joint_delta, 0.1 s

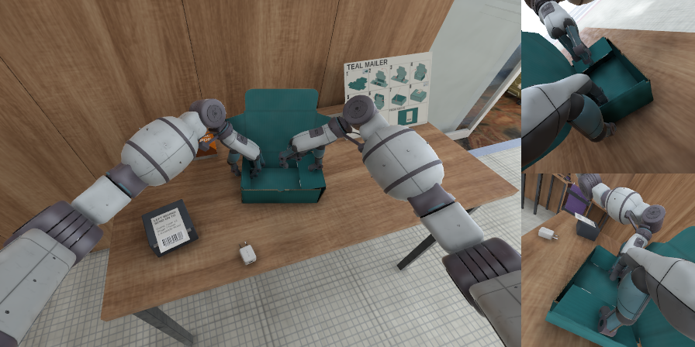R joints 64 29 -34 83 87 -82 -63, 736 -95 887, 0 20 -98, -5 98 20, 45, tips 21 11 138, 23 97 144, 9 54 93. L joints 70 28 -48 81 75 -78 -53, 755 83 834, 1 9 -100, -5 100 9, 31, tips 21 -35 153, 30 -86 154, 6 -87 155. Torso joints 487. Base. Head 2 48. Camera 189 2 1450, 67 3 -74, 4 -100 0

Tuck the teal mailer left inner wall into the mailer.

R493497506487512503483505t502495501i500500500m500500500 L486506524498532515474497t500500500i500504500m500502499 B500500500
